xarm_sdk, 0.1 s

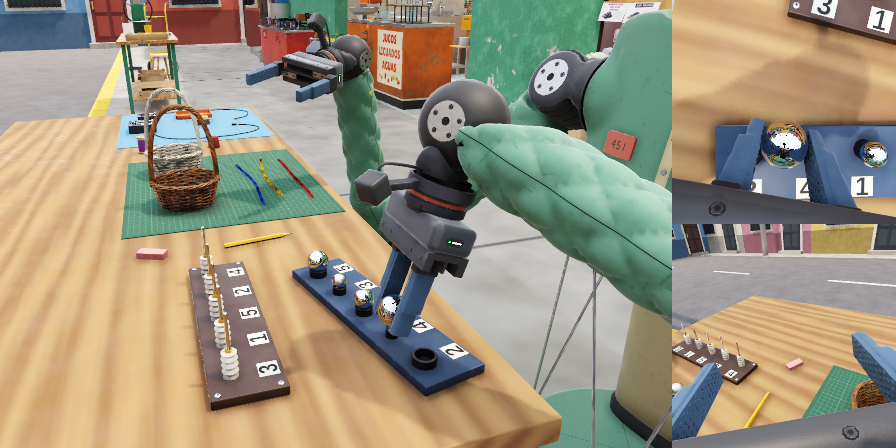R 673 -339 230, 89 43 -15, 45 -88 16, 110. L 732 171 60, 33 -4 -94, -13 -99 0, 34. Camera 1004 622 373, -39 -84 -37, -91 42 -1
right.set_servo_cartesian([673.2, -339.3, 230.1, 132.9, -77.5, 73.4])
right.set_gripper_position(850)
left.set_servo_cartesian([731.6, 171.3, 59.5, 180.0, -19.4, -7.4])
left.set_gripper_position(263)

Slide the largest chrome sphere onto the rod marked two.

right.set_servo_cartesian([674.4, -340.3, 229.1, 132.7, -77.5, 73.6])
left.set_servo_cartesian([759.7, 128.1, 77.6, 180.2, -19.8, -10.4])
left.set_gripper_position(2)
